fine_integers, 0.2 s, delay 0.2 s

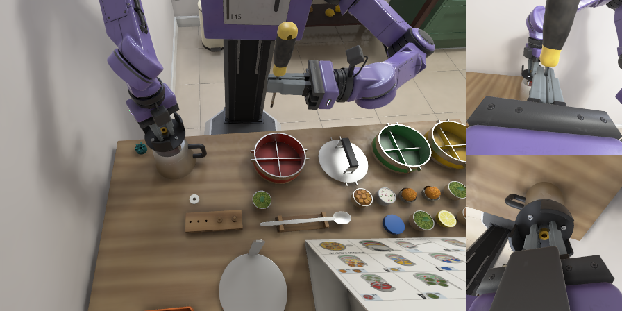R 533 -236 158, 0 1 -100, 59 -80 0, 20. L 504 21 299, -1 -100 -1, -100 1 0, 5. Base. Camera 895 -59 674, -50 0 -87, -2 100 1
53292,-23597,15795,-29774,-9816,-95,2014,50422,2084,29898,12039,-12212,11952,477,0,0,0

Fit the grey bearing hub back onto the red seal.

53354,-23605,14773,-29773,-9815,-74,1081,50441,2086,29892,12037,-12208,11951,0,-1,0,0
